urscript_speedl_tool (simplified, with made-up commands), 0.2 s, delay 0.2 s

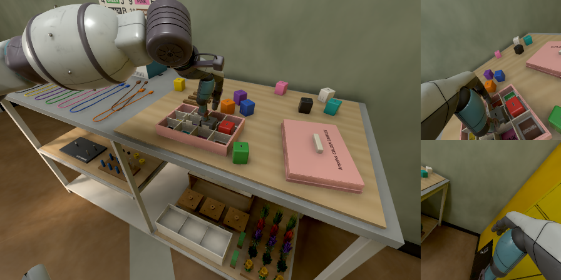R 704 130 -84, 0 100 0, 64 0 77, 119, tips 21 -14 152, 30 130 154, 6 130 155. L -1 286 494, 1 100 4, -44 4 -90, 26, tips 22 -26 153, 22 -90 155, 9 -54 89. Base. Head 40 39. Camera 378, 0 63 78, 100 0 0

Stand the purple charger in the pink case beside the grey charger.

right: speedl(in_tool([0.000, 0.000, 0.000, 0.00, 0.00, 0.00]), a=5)
right: rq_move(0)
right: set_thumb([0.000, 0.000, 0.000])
right: set_index([0.000, 0.000, 0.000])
right: set_middle([0.000, 0.000, 0.000])
left: speedl(in_tool([-0.001, -0.204, -0.039, -0.03, 0.04, 0.56]), a=5)
left: rq_move(188)
left: set_thumb([0.000, 0.000, 0.000])
left: set_index([0.000, 0.000, 0.000])
left: set_middle([0.000, 0.000, 0.000])
set_base([0.000, 0.000, 0.00])
set_head([0.00, 0.00])
